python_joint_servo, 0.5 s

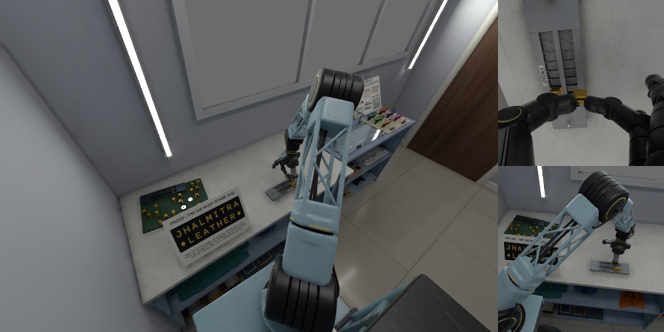R joints 48 50 11 96 -15 36 -24, 598 -456 878, 0 0 -100, 100 -9 0, 8, tips 0 -17 158, 30 98 175, 0 14 161, -30 95 176. Torso joints 575. Base. Camera 11 160 1732, 62 -37 -69, -52 -86 0
arm.servo_j([0.845, 0.871, 0.197, 1.673, -0.256, 0.623, -0.420])
arm.gripper.move(0.008)
arm.move_thumb(0.000, -0.017, 0.158)
arm.move_index(0.030, 0.098, 0.175)
arm.move_middle(0.000, 0.014, 0.161)
arm.move_ring(-0.030, 0.095, 0.176)
torso.move(0.575)
base.move(0.000, 0.000, 0.000)

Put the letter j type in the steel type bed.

arm.servo_j([0.929, 0.919, 0.241, 1.613, -0.324, 0.644, -0.559])
arm.gripper.move(0.000)
arm.move_thumb(0.000, -0.013, 0.156)
arm.move_index(0.030, 0.095, 0.175)
arm.move_middle(0.000, 0.008, 0.158)
arm.move_ring(-0.030, 0.096, 0.176)
